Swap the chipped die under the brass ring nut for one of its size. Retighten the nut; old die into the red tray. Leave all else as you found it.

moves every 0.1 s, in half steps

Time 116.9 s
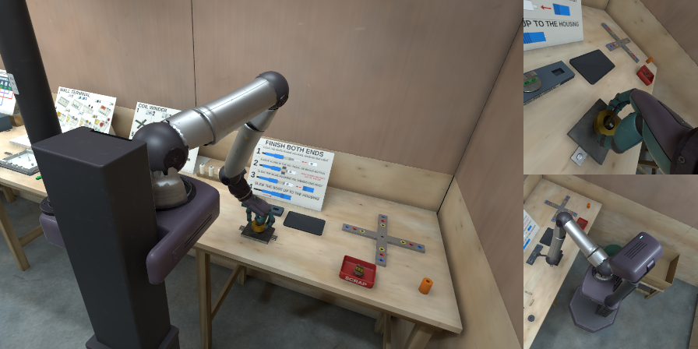C530 R510682481501600501597500477046t516515624i524576625m506576625r490543556l478542551e510551459

R496502500498636501500
R495502502499618503500
R496500502499590503500t501523496i499491499m500491498
R496500502499554503500t500507500i500497500m500497500
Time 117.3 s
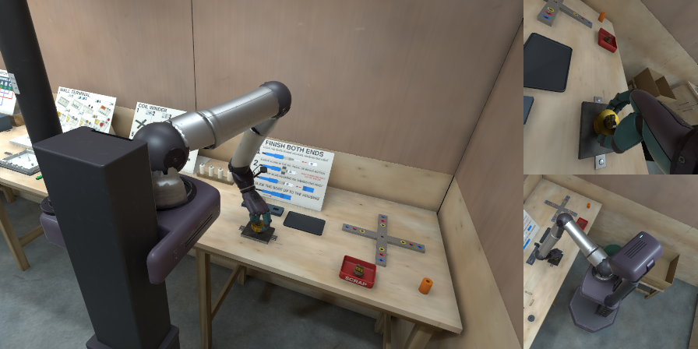C530 R510682480501600500563500422046t516515624i524577625m506576626r490543556l478542551e512557458

Rt500499500i500501500m500501500
Rt501496500i500503500m500503500
Rt501494500i500505500m500504500
Rt500494500i499506500m500506500r500499502l500499501
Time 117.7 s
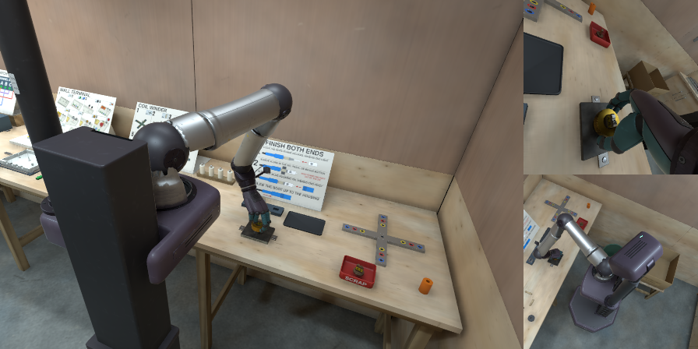C530 R509683481500600499558500419055t516511625i524581625m506580626r490543556l478542551e513558458

Rt499498500m500504500r500498506l501498505
Ri500501500r500498504l500498504
R499500498502496499500t499502500m500500499r500499507l501499506
R499500498502476499500r500499505
